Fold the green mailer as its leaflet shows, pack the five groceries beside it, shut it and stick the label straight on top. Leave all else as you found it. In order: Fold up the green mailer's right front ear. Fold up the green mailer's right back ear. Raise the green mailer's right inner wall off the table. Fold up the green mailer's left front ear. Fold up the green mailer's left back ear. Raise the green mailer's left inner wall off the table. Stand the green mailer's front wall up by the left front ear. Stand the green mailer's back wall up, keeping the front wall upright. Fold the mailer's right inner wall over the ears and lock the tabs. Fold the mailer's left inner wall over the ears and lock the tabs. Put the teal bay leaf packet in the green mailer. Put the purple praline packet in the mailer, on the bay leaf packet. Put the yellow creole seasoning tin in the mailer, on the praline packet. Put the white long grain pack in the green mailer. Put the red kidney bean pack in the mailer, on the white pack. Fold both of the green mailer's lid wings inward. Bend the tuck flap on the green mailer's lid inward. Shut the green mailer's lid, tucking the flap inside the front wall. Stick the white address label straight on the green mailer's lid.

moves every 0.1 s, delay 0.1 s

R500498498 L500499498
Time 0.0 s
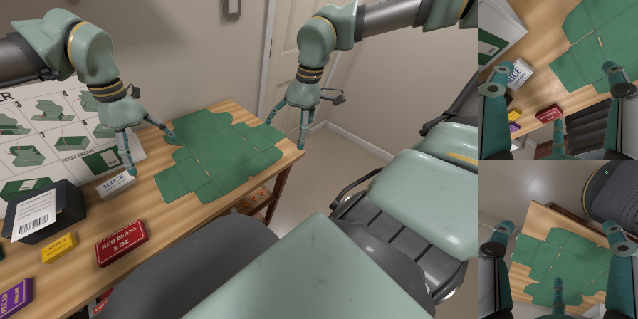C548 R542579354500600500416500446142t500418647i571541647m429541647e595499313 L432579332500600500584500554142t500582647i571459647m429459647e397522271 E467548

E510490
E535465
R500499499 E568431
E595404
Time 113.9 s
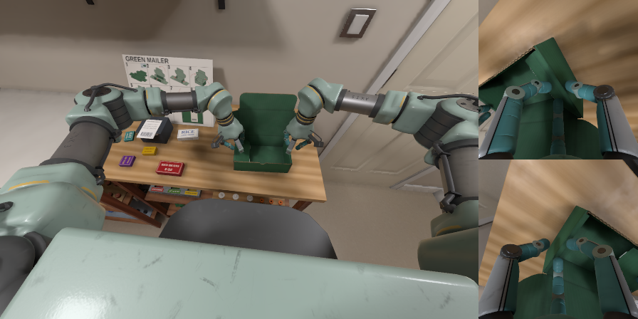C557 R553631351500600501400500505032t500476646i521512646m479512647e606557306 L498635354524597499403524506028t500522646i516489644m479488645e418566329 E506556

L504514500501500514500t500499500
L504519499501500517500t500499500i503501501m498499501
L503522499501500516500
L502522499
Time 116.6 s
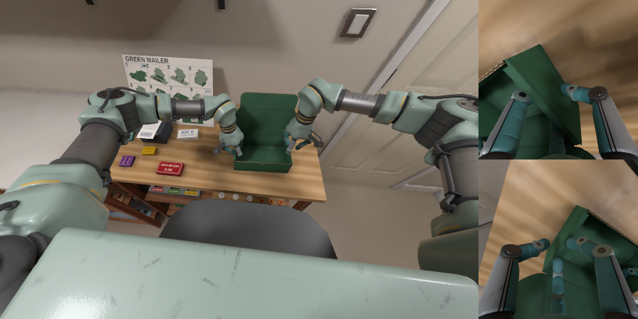C557 R553631351499600501400499505033t500476646i521512647m478512647e605557306 L496644354517599499402517506005t500513644i504492641m494492640e423568330 E506556

Lt500487499
Lt500484496m517513485
Ri511506504m490505503
hold
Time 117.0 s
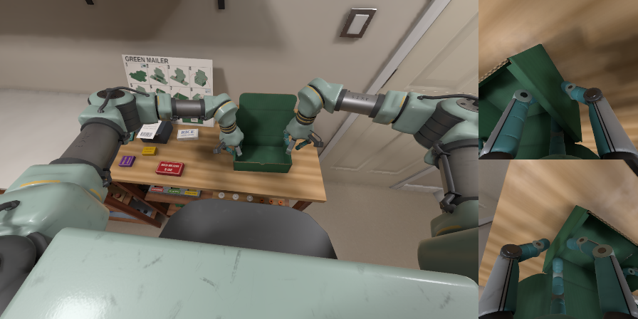C557 R553631351499600501400499505033t500476646i521512647m478512647e605557306 L496644354516599499402516506005t500513649i504493642m493492642e423568330 E506556

Rm491505504
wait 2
L503502499500500506500
L505504499501500514500
L505505499501500519500
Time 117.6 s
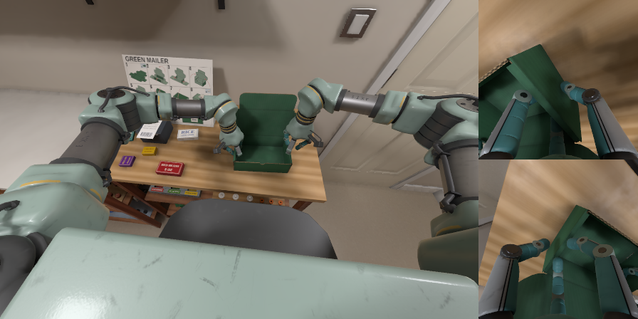C557 R553631351499600501400499505033t500476646i522512647m479512647e606558306 L496644354514599499401514506005t500513650i504492643m493492642e424568330 E506556

Ri510507504 L505507499501500519500
L504507500501500514500
Rm491506503 L502507500500500508500
L500507500500500503500
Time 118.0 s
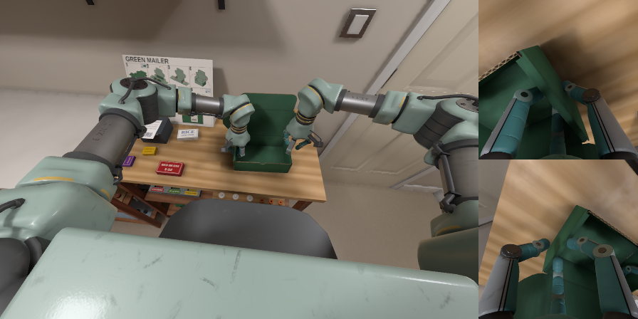C557 R553631351499600501400499505033t500476646i522512647m479512647e605558306 L496645355492600501400492506003t500514651i504495641m493495641e438563334 E506556

Rm492505503
Ri510505504
hold
hold
Rm493505503 Lt500509498i513495504m486493506
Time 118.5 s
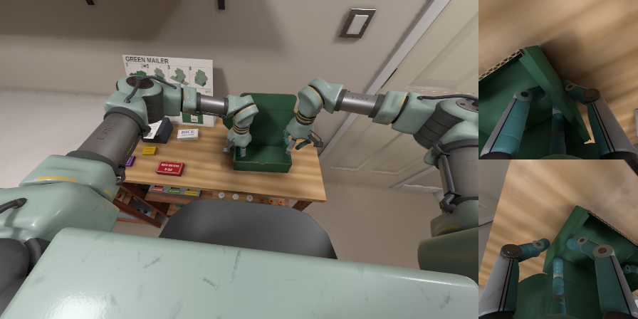C557 R553631352499600501400499505033t500476646i521513647m478512647e605558306 L497645355489599501401489506003t500515651i504495641m493495640e440562334 E506556

hold
Lt500509498i513495505m486492506
Ri509505504 L500501499500500500500t500512499i515494504m489494503
Li512494502m495497501
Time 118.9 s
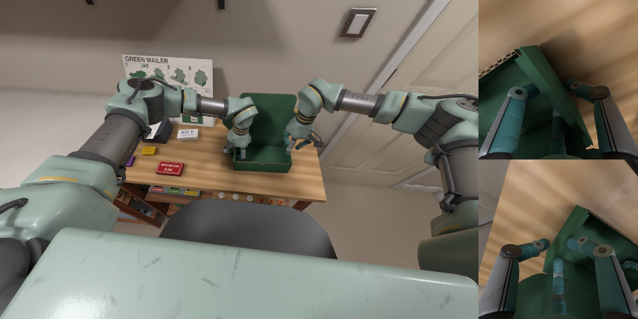C557 R553631351499600501400499505033t500476646i522513647m479512647e605557306 L496647354490599501401490506024t500523649i514491645m482489646e440563333 E506556

Lt500504499i507496501
Ri508505504m493505503 Lt500498499i501499500
Lt500496499
Ri507504504
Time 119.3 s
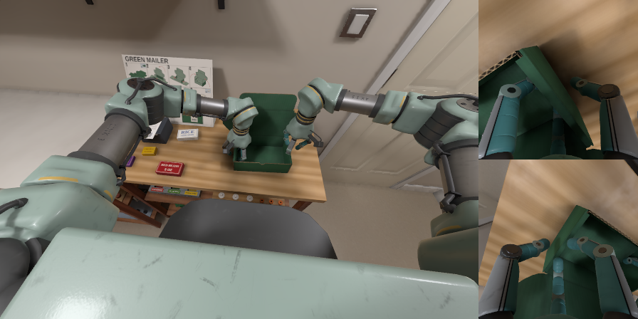C557 R553631351499600501400499505033t500476646i522513647m479512647e605557306 L496647354489599501401489506040t500530647i524486647m477486647e440563333 E506556

hold
Rm493504503
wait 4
Rm494505503
Ri507505504 L499500500
hold
hold
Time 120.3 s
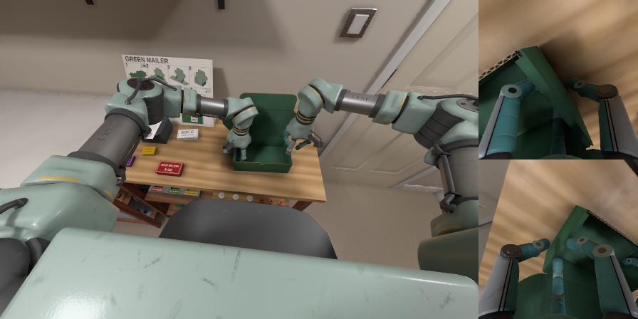C557 R553631351499600501400499505033t500476646i521512647m478512647e605557306 L496647354490599501401490506038t500527647i523487646m477486647e440563333 E506556

Ri506505504m495505503
hold
L501495500500500499500t500497500i497501500m502502500
L501476500499500494500t500495498i495503498m506504498
L501454500499500490500t500498500i498501500m502501500
Rm495505503 L500445500500500491500t500495498i495503498m506503498
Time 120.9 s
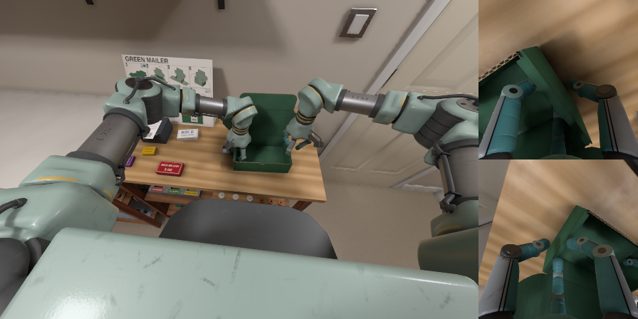C557 R553631351499600501400499505033t500476646i521512647m478512647e605557306 L496645354491600501401491506033t500524647i521488646m479488646e438562333 E506556

Ri506504504 L499452499500500495500t500501501i502499501m499499501
Rm496505503 L493471500i501499501
L488488501
Rm496506503 L489503501
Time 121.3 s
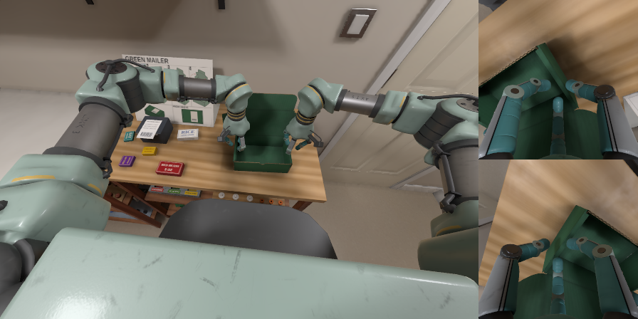C557 R553631351499600501400499505033t500476646i521512647m478512647e606558306 L496628354500600501400500506030t500523646i520488646m481489646e431553333 E506556

Ri506504504 L493511501
Rm496506503 L498517500
Ri505505504 L500519500
L500514499
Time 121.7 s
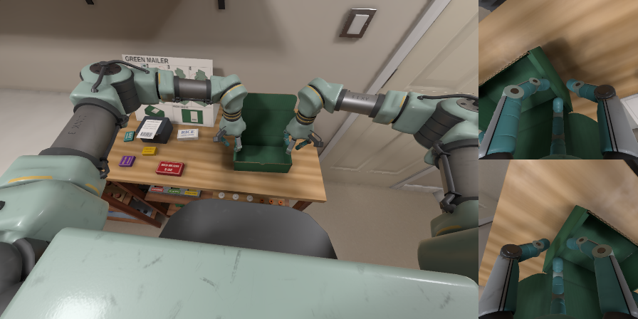C557 R553631351499600501400499506033t500476646i521512647m479512647e606557306 L493630354500600500400500506031t500524647i521488646m480488646e429555333 E506556

Rm497506502 L499513499
Ri506504503
Lm500497502
Rm498505501 Li501497503m499496502
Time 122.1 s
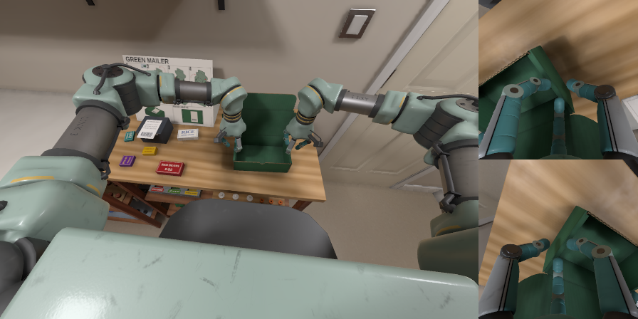C557 R553631352499600501400499506033t500476646i520513647m478512648e605558307 L494631355501600501400501506030t500524647i520490645m479490645e428556334 E506556

R501511498m498505501 L498508500i500496503
R501492498499500499500i506503503m499505501 L498490499
R501473498 L498471500i501495504m499495503
R500469498m500502501 L499468499
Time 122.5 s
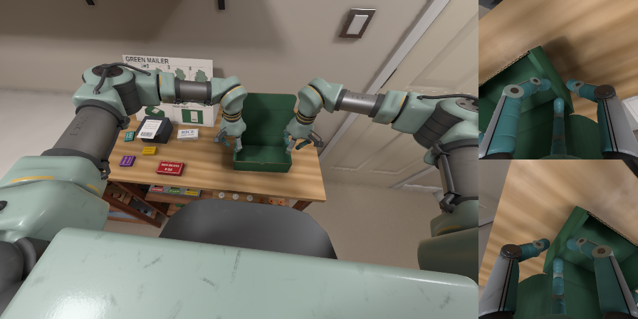C557 R553630351500600500400500506034t500476646i521514648m478514647e605557306 L493631355500600500400500506031t500524647i520489646m479489646e428555333 E506557

Ri498498498m501497499 Li500501500m500501500
Ri495497497m502495498 L499491494i499502498m501502499
Li499502498
Li500501499
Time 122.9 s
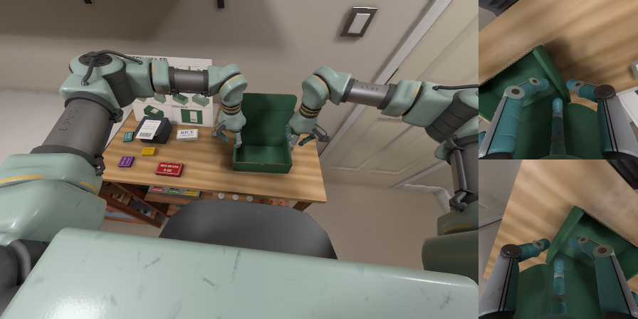C557 R553623349500600500400500506036t500476646i523514648m478514647e606552304 L493623353500600500400500506033t500524647i521487648m479487648e427550331 E506556

hold
hold
R499499500
R499499500
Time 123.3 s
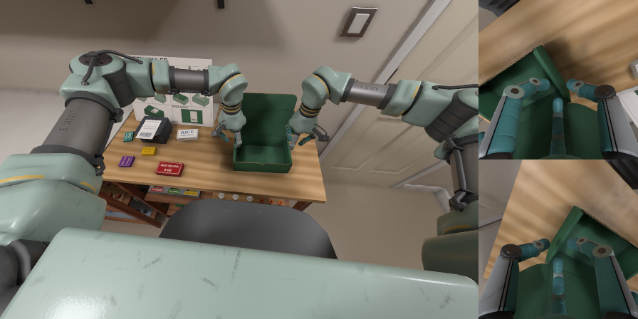C557 R553623350500600500400500506033t500476646i521512647m479512646e606552304 L493623353499600500400499506032t500524647i521488647m479487647e427550332 E506556

hold
hold
hold
R498499485 L498499485
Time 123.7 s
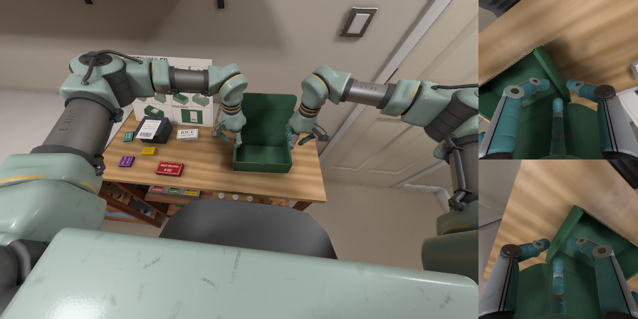C557 R553623350500600500400500506033t500476646i521512647m479512646e606552305 L493623353499600500400499506032t500524647i521488647m479487647e427550332 E506556

R497499473 L497499473
R497499473 L496499473
hold
hold
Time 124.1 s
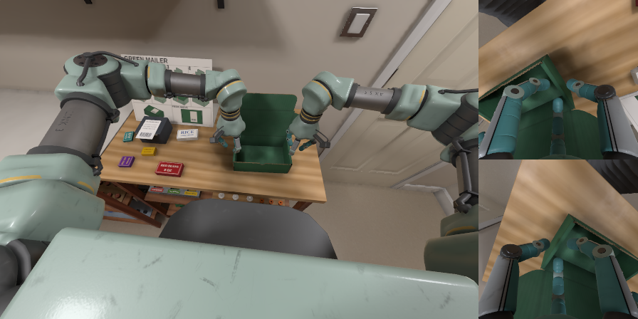C557 R552623343500600500400500506033t500476646i521512647m479512646e609552303 L492623346500600501400500506032t500524647i521488647m479487647e425550331 E506556

hold
hold
R500499499 L500499499 B498504496
B492515484
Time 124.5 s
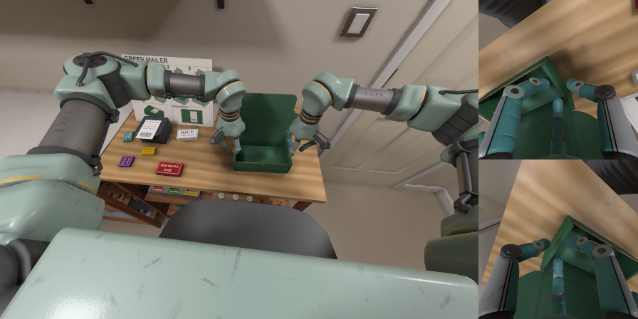C557 R552623343500600500400500506033t500476646i521512647m479512646e609553302 L492623346499600500400499506032t500524647i521488647m479487647e424550331 E506556

B484529468
B479539457
B478541455
B481536461
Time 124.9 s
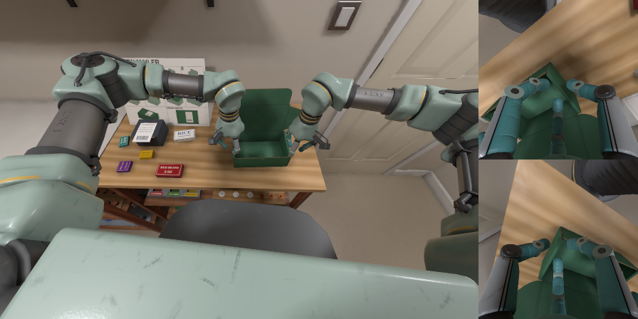C557 R551623342500600500400500506033t500476646i521512647m479512646e608552305 L491623345499600500400499506032t500524647i521488647m479487647e423550330 E506556

B488523474
hold
hold
hold
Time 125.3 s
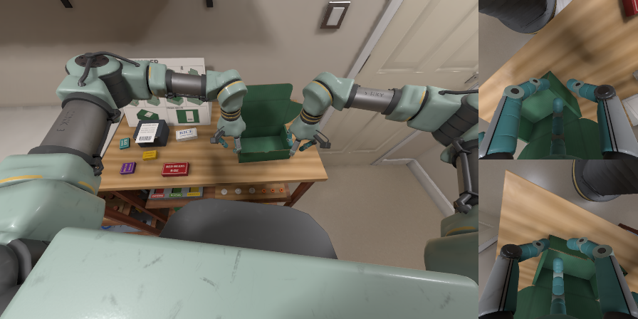C557 R554623344501600500400501506033t500476646i521512647m479512646e612553304 L494623347500600500400500506032t500524647i521488647m479487647e428550333 E506557

hold
hold
R493495495
hold
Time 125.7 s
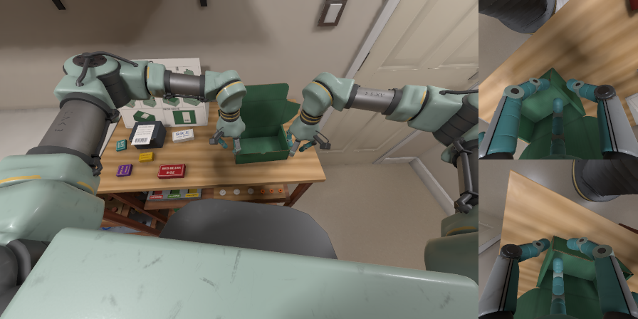C557 R552623342500600500400500506033t500476646i521512647m479512646e608553302 L491623346499600500400499506032t500524647i521488647m479487647e424550331 E506556

hold
hold
hold
hold
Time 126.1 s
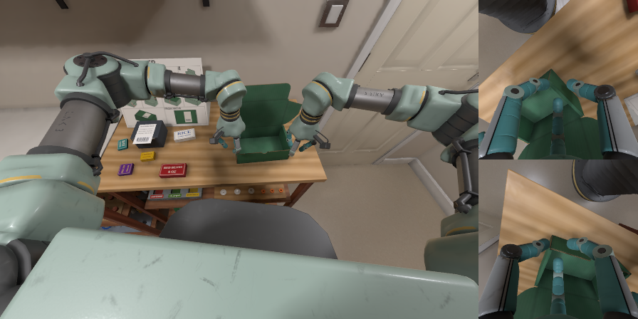C557 R552623343500600500400500506033t500476646i521512647m479512646e609553302 L492623346500600500400500506032t500524647i521488647m479487647e425550331 E506556

hold
R510497502500488500500 L473498502500512500500t500506500i505497500m495498500
R521497507500476500500 L449499507500524500500t500514500i513493500m488494500
R530497511500468500500 L430499510500533500500t500513500m488494500
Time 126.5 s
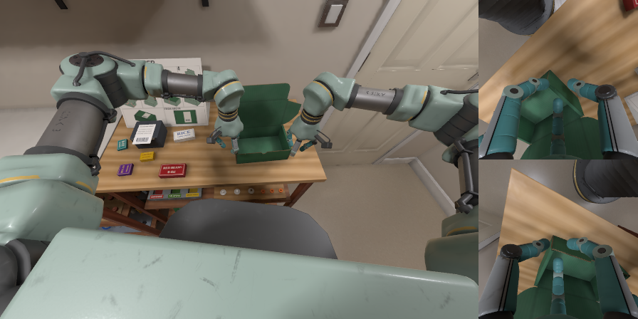C557 R554623343500600500400500498033t500476646i521512647m479512646e609552302 L487623347499600500401499513038t500527647i523486647m477486647e423550331 E506556

R531498511500466500500 L427500510500535499500
R532497511500465500500 L426499510500535500500
R533497511501465500500 L426499510500535500500
R533497510501465500500 L427499510500535500500
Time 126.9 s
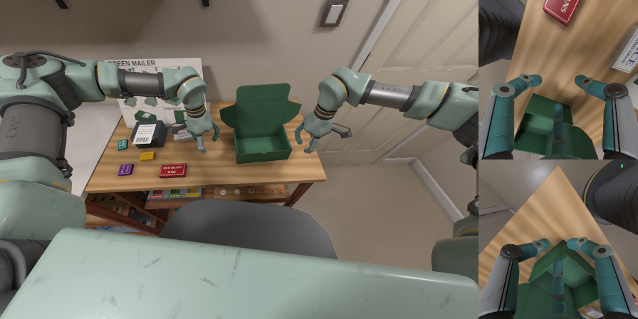C557 R566622347500600500409500458033t500476646i521512647m479512646e614549299 L462623351500600500415500553060t500538647i533481647m467481647e403546323 E506556

R531498510501467500500 L428499510500535500500
R521498507500477500500 L428499511500536501500
L427499511500536501500
L427499511500536501500e473495474
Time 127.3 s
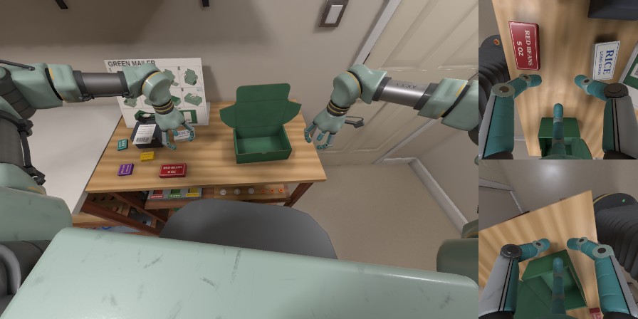C557 R575622351500600500429500429033t500476646i521512647m479512646e617547296 L437623355500600500445500584061t500538647i534481647m467481647e386544312 E506556

L427499510500535500500e477495476
L427498510500535500500
R501499498 L428498510500536500500
L428498510500536501500
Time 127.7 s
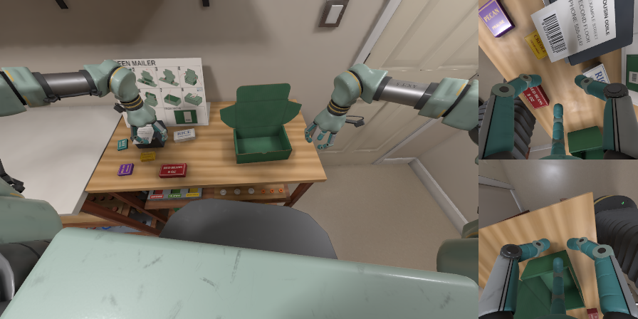C557 R575622351500600500430500428033t500476646i521512647m479512646e617547296 L411623359501600500485500599061t500538647i534481647m467481647e377542302 E506556

L428499510501536501500
L428499510501536501500
L428499510500536500500
L429500510500536500500
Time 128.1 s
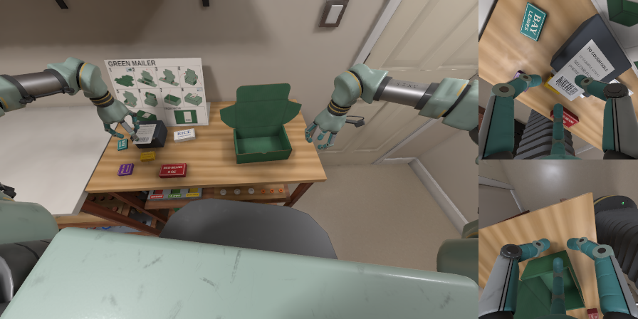C557 R576622351500600500430500428033t500476646i521512647m479512646e617547296 L385623363500600500528500596061t500538647i534481647m467481647e373543297 E506556

L432505510500535500500
L448523507501527501500
L467540504501517501500
L486536501
